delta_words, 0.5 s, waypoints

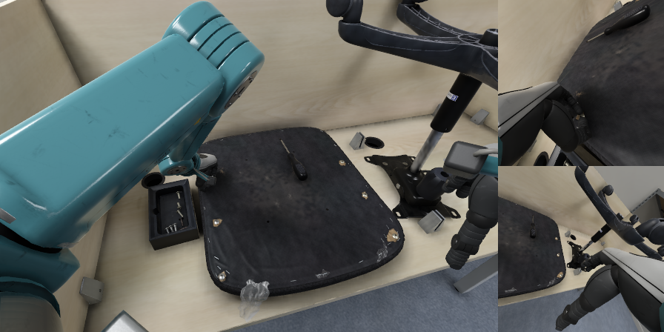R 253 251 174, 0 100 0, 51 0 86, 96, tips 15 -12 123, 21 106 124, 4 106 125. L -116 531 484, 0 100 0, -29 0 -96, 1, tips 18 -35 105, 18 -58 107, 7 -44 71. Camera 596, 0 69 73, 100 0 0

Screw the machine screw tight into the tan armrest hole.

R away 1 L right 3 down 2 away 1 cw 68 close 1t500499500i500502500m500500496
